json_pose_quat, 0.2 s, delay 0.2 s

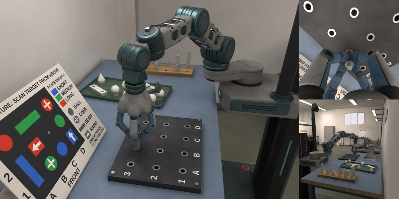R 466 510 76, 0 0 -100, -11 99 0, 16, tips 0 -16 157, 18 0 156, 0 19 157, -18 0 156. Base. Camera 296 1174 571, 16 -87 -47, -98 -18 0
{"arm": {"position": [0.466, 0.510, 0.076], "rotation": [0.000, -0.055, 0.998, 0.001], "gripper": 0.016, "thumb": [0.000, -0.016, 0.157], "index": [0.018, 0.000, 0.156], "middle": [0.000, 0.019, 0.157], "ring": [-0.018, 0.000, 0.156]}, "base": [0.000, 0.000, 0.000]}

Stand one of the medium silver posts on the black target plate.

{"arm": {"position": [0.467, 0.509, 0.072], "rotation": [0.000, -0.055, 0.998, 0.005], "gripper": 0.002, "thumb": [0.000, -0.006, 0.152], "index": [0.002, 0.001, 0.148], "middle": [0.000, 0.001, 0.147], "ring": [-0.002, 0.001, 0.148]}}
